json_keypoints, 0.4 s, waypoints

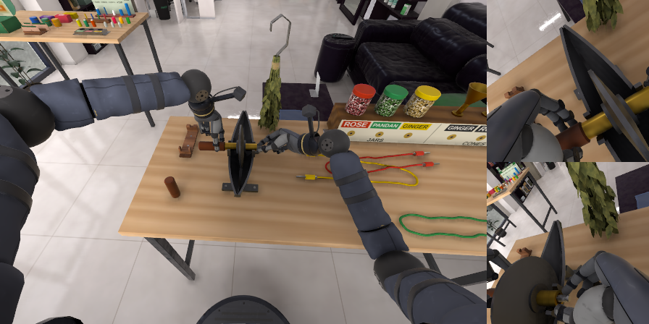R 581 -48 114, -8 88 -48, 96 -6 -26, 6, tips 15 32 125, 16 61 125, 6 44 74, -10 40 66, -22 39 60. L 589 90 114, -37 -7 -93, -93 0 37, 23, tips 15 -26 124, 25 -64 126, 6 -65 125, -10 -43 55, -22 -42 51. Base. Camera 127 1 588, 64 1 -77, 1 -100 0
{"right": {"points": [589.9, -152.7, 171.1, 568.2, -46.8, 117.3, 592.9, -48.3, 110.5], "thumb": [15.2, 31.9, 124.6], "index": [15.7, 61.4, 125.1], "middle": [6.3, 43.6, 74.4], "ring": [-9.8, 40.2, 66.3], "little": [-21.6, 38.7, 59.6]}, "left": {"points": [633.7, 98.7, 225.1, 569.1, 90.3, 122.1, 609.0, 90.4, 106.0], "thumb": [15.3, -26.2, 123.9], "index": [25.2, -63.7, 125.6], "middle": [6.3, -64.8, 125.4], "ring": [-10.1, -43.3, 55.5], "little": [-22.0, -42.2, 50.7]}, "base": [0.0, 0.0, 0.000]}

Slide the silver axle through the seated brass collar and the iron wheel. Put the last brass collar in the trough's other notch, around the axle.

{"right": {"points": [589.8, -153.0, 171.4, 568.5, -47.5, 117.1, 592.4, -48.9, 110.5], "thumb": [14.9, 32.5, 124.3], "index": [15.0, 61.8, 125.5], "middle": [6.4, 43.5, 74.2], "ring": [-9.9, 40.0, 66.7], "little": [-21.0, 38.8, 59.4]}, "left": {"points": [633.6, 98.7, 222.6, 575.6, 89.4, 117.0, 602.3, 89.5, 106.2], "thumb": [22.3, -64.2, 106.9], "index": [20.7, -43.0, 117.8], "middle": [5.5, -46.6, 117.1], "ring": [-10.2, -43.6, 55.3], "little": [-21.3, -41.4, 51.3]}, "base": [0.1, 0.0, 0.001]}
